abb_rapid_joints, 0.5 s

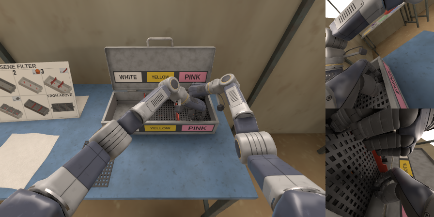R joints 13 64 -18 27 64 -66 -119, 745 -169 74, 60 5 -80, -3 100 5, 6, tips 16 34 125, 27 55 126, 5 55 123, -10 43 56, -22 41 51. L joints -15 69 -43 27 81 -67 -64, 571 -171 75, -5 -16 -99, -2 99 -15, 0, tips 16 -36 124, 17 -56 125, 7 -45 62, -10 -43 56, -22 -42 51. Torso joints 553. Base. Head 0 45. Camera 115 -1 617, 70 0 -71, 0 -100 0
T_ROB_R: MoveAbsJ [12.7,64.3,-17.8,26.8,64.1,-65.9,-119.1], vmax, fine, tool0;
T_ROB_R: g_MoveTo 5.7;
T_ROB_R: Set_thumb [15.7,34.3,124.7];
T_ROB_R: Set_index [26.8,55.1,125.5];
T_ROB_R: Set_middle [4.7,55.0,123.0];
T_ROB_R: Set_ring [-10.0,43.1,55.6];
T_ROB_R: Set_little [-21.7,41.5,51.1];
T_ROB_L: MoveAbsJ [-15.4,68.6,-42.8,27.2,80.9,-67.4,-63.5], vmax, fine, tool0;
T_ROB_L: g_MoveTo 0.0;
T_ROB_L: Set_thumb [15.8,-35.6,123.7];
T_ROB_L: Set_index [16.6,-56.1,125.5];
T_ROB_L: Set_middle [6.7,-45.1,62.2];
T_ROB_L: Set_ring [-9.9,-42.6,56.2];
T_ROB_L: Set_little [-21.8,-41.8,50.8];
Set_torso [553.1];
Set_base [0.0,0.0,0.0];
Set_head [-0.1,45.1];

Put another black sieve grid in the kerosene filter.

T_ROB_R: MoveAbsJ [12.2,64.8,-17.5,24.4,64.4,-65.1,-120.6], vmax, fine, tool0;
T_ROB_R: g_MoveTo 0.0;
T_ROB_R: Set_thumb [18.8,68.8,108.3];
T_ROB_R: Set_index [20.3,38.6,118.4];
T_ROB_R: Set_middle [4.9,42.5,117.3];
T_ROB_R: Set_ring [-10.3,42.6,55.7];
T_ROB_R: Set_little [-21.2,41.2,51.4];
T_ROB_L: MoveAbsJ [-15.4,68.8,-45.2,25.9,83.6,-66.4,-64.7], vmax, fine, tool0;
T_ROB_L: Set_thumb [20.4,-62.2,111.8];
T_ROB_L: Set_index [20.9,-30.5,112.8];
T_ROB_L: Set_middle [6.6,-45.1,62.1];
T_ROB_L: Set_ring [-10.0,-42.8,56.1];
T_ROB_L: Set_little [-21.4,-41.9,50.7];
Set_torso [552.0];
Set_base [0.1,0.1,0.0];
